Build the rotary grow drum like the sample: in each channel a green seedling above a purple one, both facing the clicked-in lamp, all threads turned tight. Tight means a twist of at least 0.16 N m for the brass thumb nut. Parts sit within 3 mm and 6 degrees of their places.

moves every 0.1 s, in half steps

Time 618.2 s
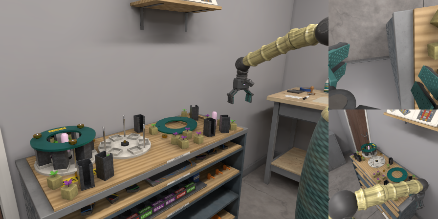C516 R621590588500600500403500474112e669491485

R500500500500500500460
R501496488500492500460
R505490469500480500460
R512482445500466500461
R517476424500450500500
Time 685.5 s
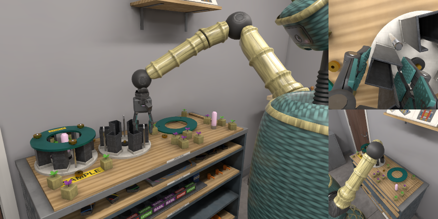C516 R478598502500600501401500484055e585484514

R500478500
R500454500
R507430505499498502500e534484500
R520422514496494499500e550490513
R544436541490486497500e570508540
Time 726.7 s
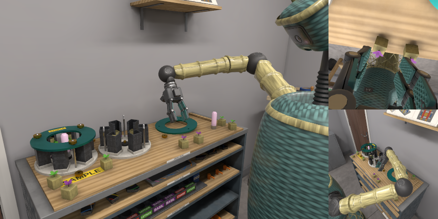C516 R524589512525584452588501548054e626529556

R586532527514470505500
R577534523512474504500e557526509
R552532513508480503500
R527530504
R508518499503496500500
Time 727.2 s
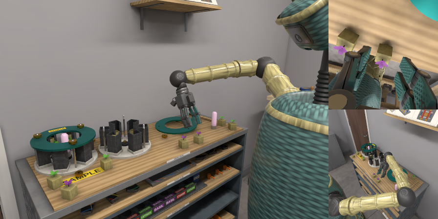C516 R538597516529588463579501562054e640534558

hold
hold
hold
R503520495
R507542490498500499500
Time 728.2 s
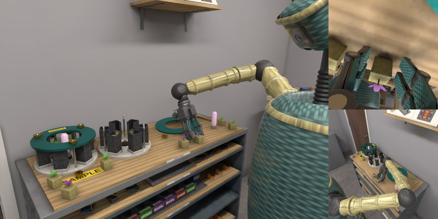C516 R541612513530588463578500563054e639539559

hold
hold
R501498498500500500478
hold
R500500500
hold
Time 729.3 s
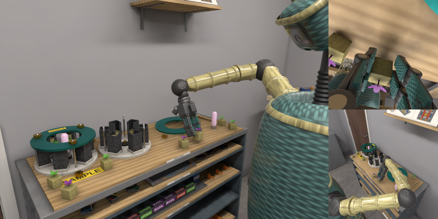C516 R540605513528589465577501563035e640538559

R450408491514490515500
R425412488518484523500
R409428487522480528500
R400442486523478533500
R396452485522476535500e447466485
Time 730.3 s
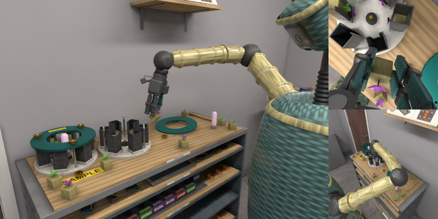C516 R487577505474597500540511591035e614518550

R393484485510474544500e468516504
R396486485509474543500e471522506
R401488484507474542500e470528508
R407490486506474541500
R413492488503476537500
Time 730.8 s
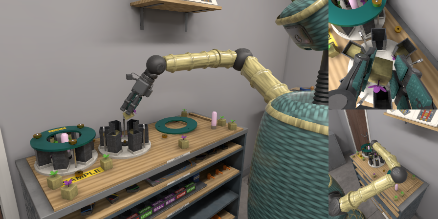C516 R460573501441581496512514598035e605523551

R419498487503476534500
R423500487501478533500e472544512
R431506490500480532500e474548513
R440512492499482526500e475546511
R451520493499486522500
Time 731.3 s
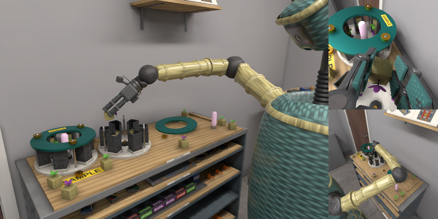C516 R441574498424563484490513599035e597533553

R463528493498490516500
R481532496499494509500
R496530499499498504500
R500516500
hold
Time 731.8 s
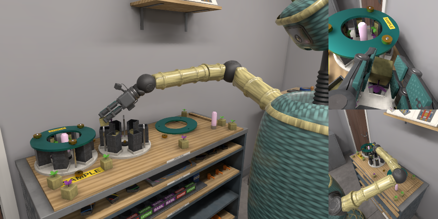C516 R438580497421558481486513598035e594539554

hold
R498506499
R497510500
R499512502
R500512500e498512503
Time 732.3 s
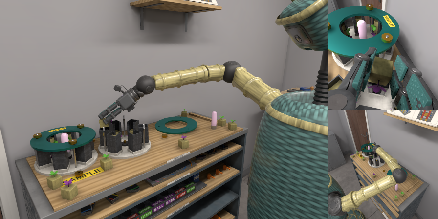C516 R437582497421558481486513598035e593539554

R495508504
R490506507502500501500
R493508503507500507500
R503512495511500515500
R511514491513500519500
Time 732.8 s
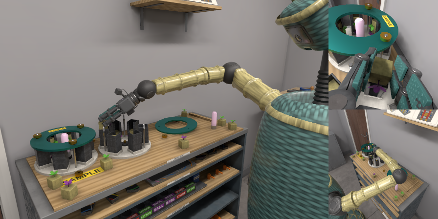C516 R437585498417553484485506599035e594541555

R513514492513500516500
R506508495507500510500
R502502497
hold
hold
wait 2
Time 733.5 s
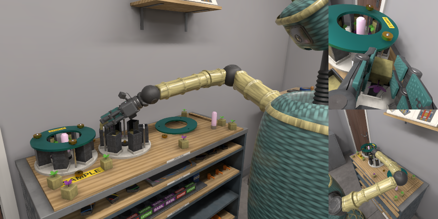C516 R438587497414549486485501599035e595544556

R498498499
hold
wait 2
R500500500500500500512
hold
hold
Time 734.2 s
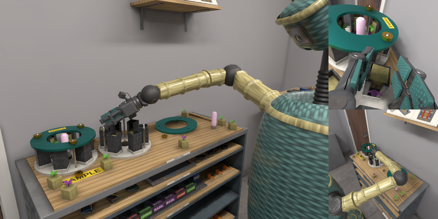C516 R438586497414549486485501599048e595544556

hold
hold
hold
hold
R506478495502504497500e502486497
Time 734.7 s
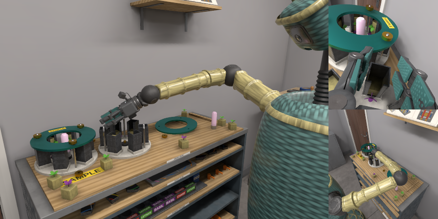C516 R438586497414549486485501599047e595544556

R509458487501512491500e494468488
R507454463501530478500
R502464442498546464500
R495478428497556456500e395398416
R492490425494560454500e383410402
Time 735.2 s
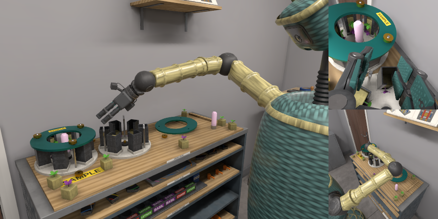C516 R439577488424564507511502599047e582526544

R492498425488560455500e382428397
R492500425483560458507e388448399
R491502423479560461500e393470405
R489502421473560462500e402486411
R488502420470560466500e413502422
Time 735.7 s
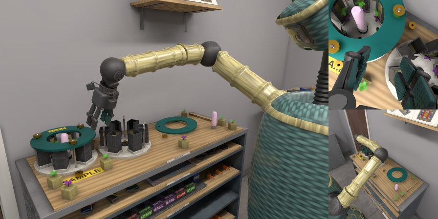C516 R437577466470592525567502574054e554514519

R489502421468558470500e425516437
R489502421462558473500e437524450
R488500423461558479500e451530465
R488502423457558484500e462534481
R487502422456558489500e473536496
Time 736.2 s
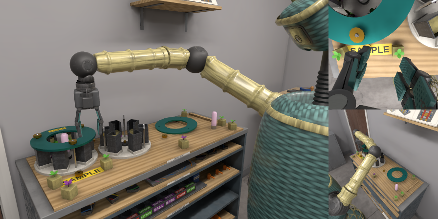C516 R434577444500600497596501527054e538521506

R487506425457556494500e486534510
R487512425457554499500e497536522
R486524429459552503500e502540531
R486538434464548506500e506540533
R487560446471536506500
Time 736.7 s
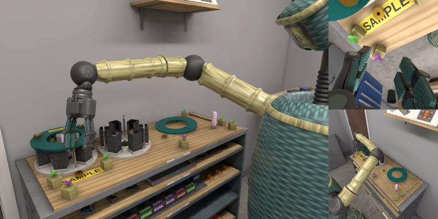C516 R430582424491592463597500477054e536530511

R490572459481524506500
R495566477489512505500
R497548490
R501526498e498516506
Re501510506
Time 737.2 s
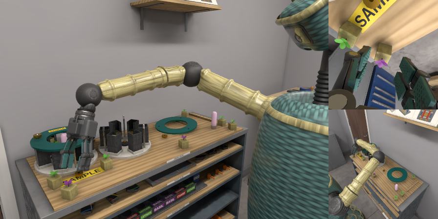C516 R429596418485588455594499467054e535537514

hold
hold
R498520496
R497542490
R495558487
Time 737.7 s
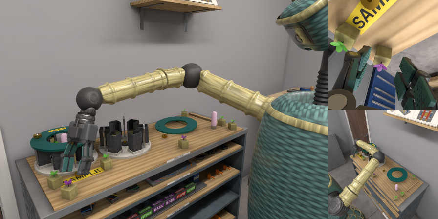C516 R429601418485588456594500467054e534539514

R494560484e486528495
R498548486e488526496
R499532492e492514497
R500514497e497506500
Re500500500
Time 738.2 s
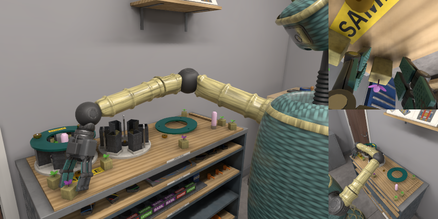C516 R428612415485588455594500467054e531544513

hold
R500498500502500501478
hold
hold
hold
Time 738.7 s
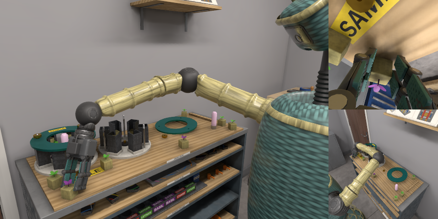C516 R428612415484588456594501467035e532543512

hold
hold
R503478502501504498496
R506454509504512498500e513462499
R519438526515528496500e527416490
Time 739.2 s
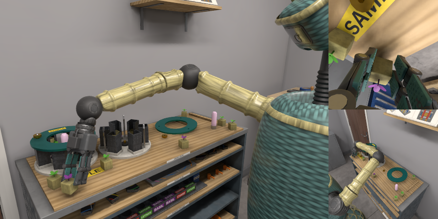C516 R429606417482590459592500460035e533539512

R530436544527544490500e538376473
R538444554533556484500e540364455
R538458557534560480500e533378440
R540470561533562477500e525398434
R542474562531562473500e516420436
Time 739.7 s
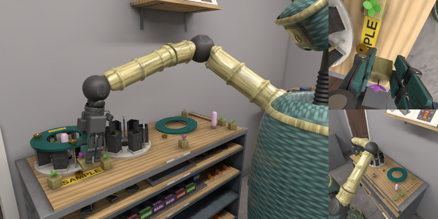C516 R439593432486599496559506420035e543508501

R543476560526562470500e506442440
R543476560523562465500e498460447
R542476559519562462500e493476458
R542476559515562462500e489488470
R543476557509560460500e489500485
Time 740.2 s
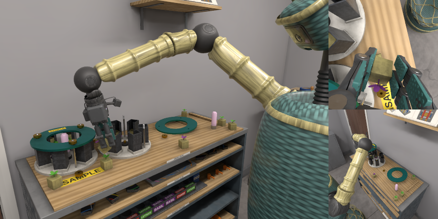C516 R451586448522597512508511401035e544498490

R546476557504558459500e491510499
R546478557500558458500e494518515
R544476556496560458500e498524528
R541476556489558460500e504528542
R540478555487556464500e512528552
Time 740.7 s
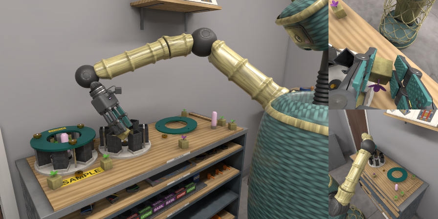C516 R463580463556582486459513410035e544502495

R536480553483554466500e520528558
R533484550479548471500e525528562
R524488549480542476500e529528562
R518494547482538480500
R510502544484532484500
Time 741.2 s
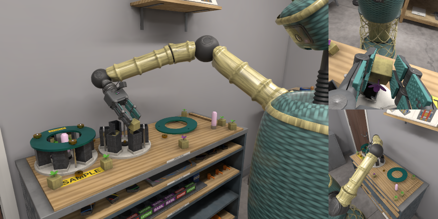C516 R470576477560562450428513432035e551508511

R503508541485524490500
R494514530492514494500
R491516520
R493512507500500500500
R497504500
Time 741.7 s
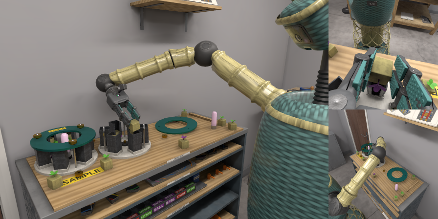C516 R468580483557557441423513438035e551514517

hold
hold
R500504500
R500510503
R500512503
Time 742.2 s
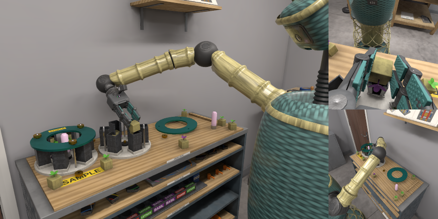C516 R468581484557557441423513438035e551514517

R498512499
R500508490
R499504484
R499506494492500501500
R501512506482500502500
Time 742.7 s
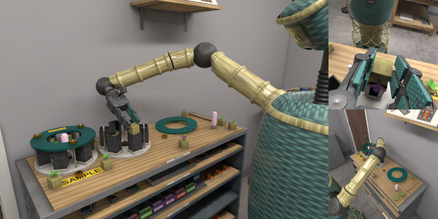C516 R468583482557556440423511437035e551516517

R501516516476500503500
R501516516477500501500e504546532
R500508507487500501500
R502502501
hold
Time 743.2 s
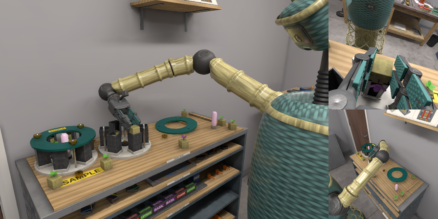C516 R468586484556547433423501436035e551524523

R501500498500500500500
R500500500500500500512
hold
hold
hold
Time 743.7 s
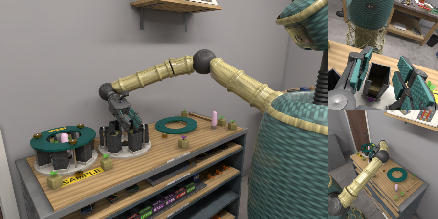C516 R468586484556548433423501436047e551524523

hold
hold
R495484494503494502500
R488470486509486509500
R483470476519470518500
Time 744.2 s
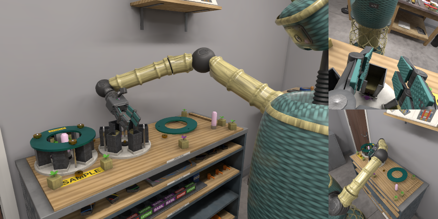C516 R467582483559553439428500430047e550521520

R484476471526456528500
R483484468528446537500
R483490468527444541497e497444449
R483494468522444545500e512446462
R482494470518444547500e524446473
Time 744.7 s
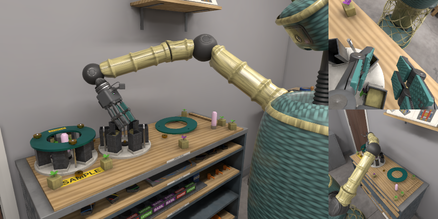C516 R462579474552584484471500404044e547507506

R482494470513444548500e534450487
R482492467507444549500e543456501
R482492467500444549500e551468519
R483494466494444550500e555480534
R483496466488446548500e554496548
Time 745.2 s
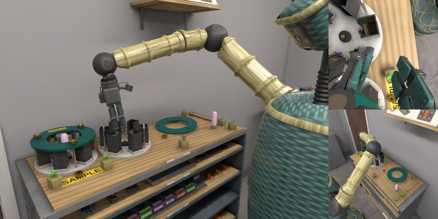C516 R457577465511599503524501403044e558497508

R483500466485446546500e550516560
R482518467480448542500e539538569
R483538468479454537500e528554571
R486562478483468524500e510560559
R490576486487480515500e496556541
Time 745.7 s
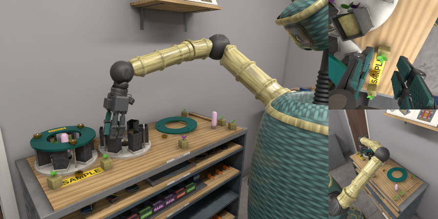C516 R452587458481597487560501420044e566507523

R494568491e490540525
R498548496
R500524497
R501508498500500500500
hold
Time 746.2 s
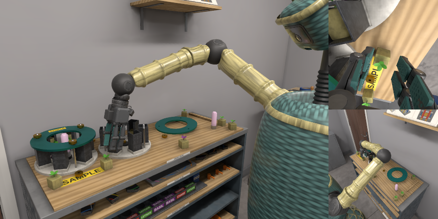C516 R452595457479597484562500422044e564512526

hold
R497520498
R493540495
R493556495e482524502
R493558495e480528503
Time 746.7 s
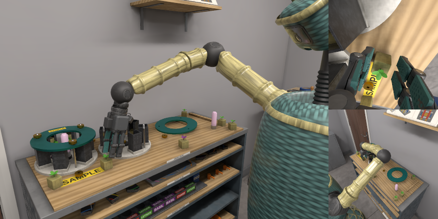C516 R451605456480597484562500422044e561515526

R495546497
R498532496
R500514497
hold
hold
R500500500500500500488
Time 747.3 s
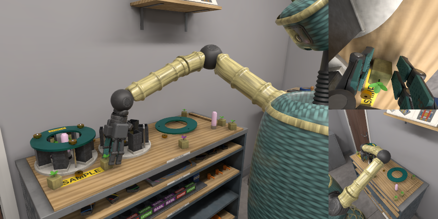C516 R450611455479597484562500422044e559518526

hold
hold
hold
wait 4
R501500498500500500496
hold
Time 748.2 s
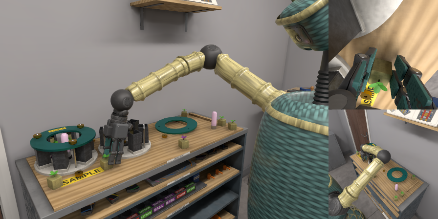C516 R450611455479597484562500422035e559518526

hold
hold
R500478500
R499450502
R501416506502500497500e517470493
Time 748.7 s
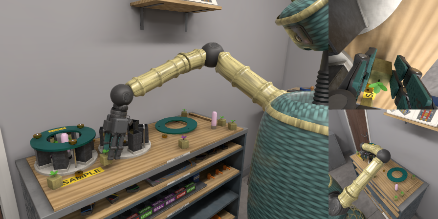C516 R450603456480597484562500422035e560516526

R503396510506500495500e519462487
R505388523513498489500e517450476
R509390536522496483500e509444463
R514414556532494476500e495442448
R518444574542494468500e482448438
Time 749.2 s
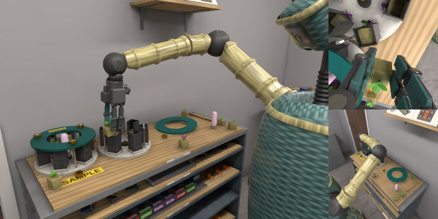C516 R453577467494600503565506424035e564503518

R520474585550492464500e470458435
R522492589554488462500e464468433
R521498591557486462500e463474435
R521500591555486463500e463478437
R521500591555484463500
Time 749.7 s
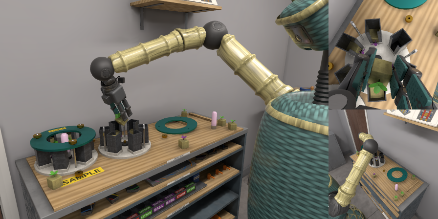C516 R459575491523584550577516438035e556495502

R521500591555482463500e470466418
R519500587553480467500e474466413
R518500579549482469500e474468408
R516510570541484473500e473482424
R513516558533486477500e475498455
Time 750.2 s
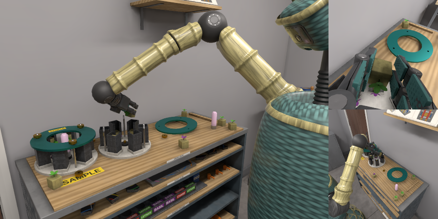C516 R463576512531547583590515458035e549487481

R507526535522490486500e478510482
R504528515510494493500
R501518506
hold
hold
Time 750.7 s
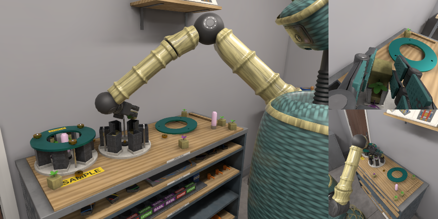C516 R464580515530539587592513463035e546489479

hold
R501504498502500501500
R501510498
R500512500
R502512501
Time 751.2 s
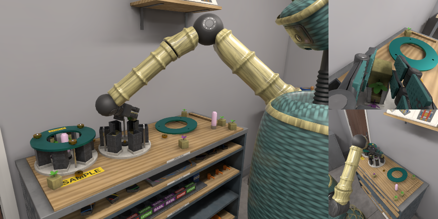C516 R464582515530539587592514463035e545490479

R508508503
R512504504501500498500
R504506501503500492500
R495512497507500483500
R487516494509500480500e463530479
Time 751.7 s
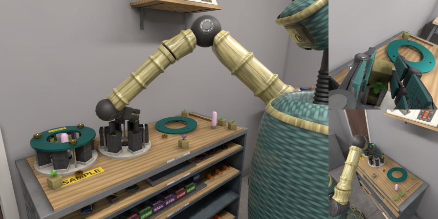C516 R465585516533533589593507463035e542492477

R487516494509500480500e464532482
R492510497506500487500
hold
hold
hold
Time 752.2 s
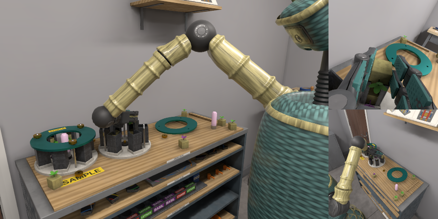C516 R463586515535527590593502463035e537496474

R500500500498500499512
hold
R501500498500500500500
hold
hold
hold
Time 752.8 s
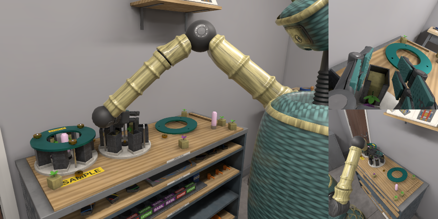C516 R463587515535527590593501463047e537496474

R514490505499508502500
R532482513495516504500
R564486528491530506500e524474505
R588494542487542508500e529474511
R597498547486548510500e534474511
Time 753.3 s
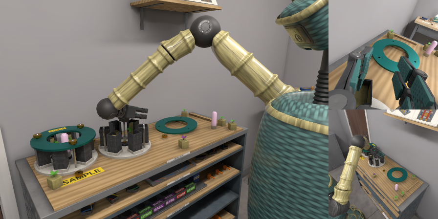C516 R476584521551534579583502445047e543491477

R601502552487550511500e537476524
R602502553489550512500e537474521
R602504550488550514500e543478533
R600504549490550515500e556484557
R602504553491550516500e564488572
